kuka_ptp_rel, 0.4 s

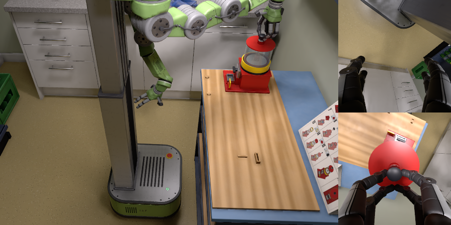R joints -36 73 10 19 48 -130 -29, 590 179 1146, -4 1 -100, -37 93 2, 25, tips 19 -20 147, 18 20 146, -18 6 142, -18 -7 142. L joints -3 -44 46 24 147 64 -151, -1 257 611, -44 24 -87, -80 -55 25, 126, tips 18 74 147, 18 -74 147, -18 -74 147, -18 74 147. Torso joints 821. Base. Camera 176 -1183 1939, -2 71 -70, 100 4 1

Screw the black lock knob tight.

R: PTP_REL {A1 1.16, A2 -12.25, A3 17.71, A4 -2.59, A5 1.58, A6 -1.91, A7 49.30}
R: GRIP(10.3)
L: PTP_REL {A1 0.06, A2 0.44, A3 -0.43, A4 -0.20, A5 0.01, A6 -0.24, A7 0.10}
SET_torso({t1 1.2})
